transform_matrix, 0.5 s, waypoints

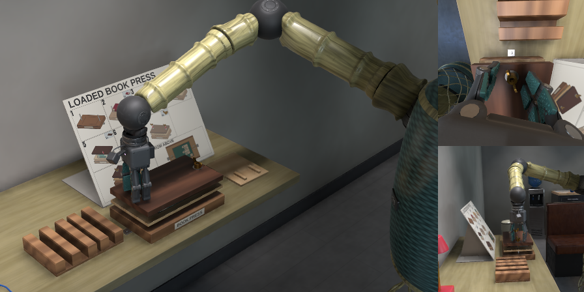R 833 -210 123, 0 0 -100, 47 -88 0, 54. Camera 629 1368 1139, -1 -87 -49, -100 -1 3
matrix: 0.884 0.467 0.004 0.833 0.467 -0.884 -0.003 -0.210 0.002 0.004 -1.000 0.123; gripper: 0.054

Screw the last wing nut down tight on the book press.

matrix: 0.885 0.465 0.003 0.834 0.465 -0.885 -0.001 -0.211 0.002 0.003 -1.000 0.123; gripper: 0.000
